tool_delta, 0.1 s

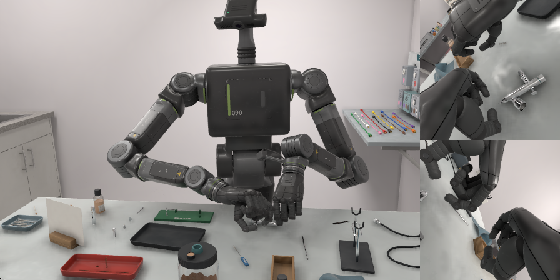R 107 449 868, 29 68 -67, 82 -54 -20, 4, tips 17 33 107, 18 61 108, 6 44 74, -10 40 66, -21 39 59. L 182 485 967, 1 100 -7, 44 6 90, 12, tips 17 -28 106, 17 -67 108, 6 -43 74, -10 -40 66, -21 -40 59. Base. Camera 502, -1 24 97, 100 4 0

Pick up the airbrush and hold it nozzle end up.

R500500500500500500499t500500500i500500500m500500500r500500500l499501500 L499500498500500500501t500500500i500500500m500500499r500500499l500500500
